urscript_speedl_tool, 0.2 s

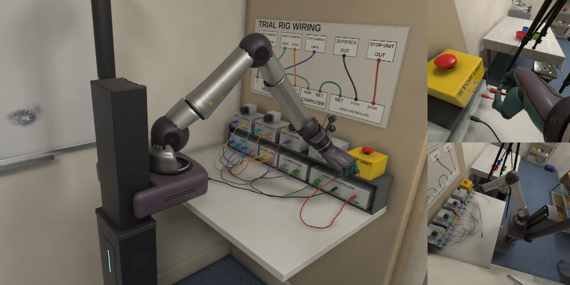R 501 528 1087, 40 86 32, 62 0 -78, 1, tips 18 34 107, 19 54 109, 7 46 62, -10 44 56, -23 42 51. Base. Camera 683, 1 36 93, 100 -4 0

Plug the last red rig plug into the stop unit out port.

speedl(in_tool([0.050, 0.003, 0.030, 0.00, 0.00, 0.00]), a=5)
rq_move(255)
set_thumb([0.000, -0.010, 0.010])
set_index([0.001, 0.005, 0.010])
set_middle([0.000, 0.000, 0.000])
set_ring([0.000, 0.000, 0.000])
set_little([0.000, 0.000, 0.000])
set_base([0.000, 0.000, 0.00])
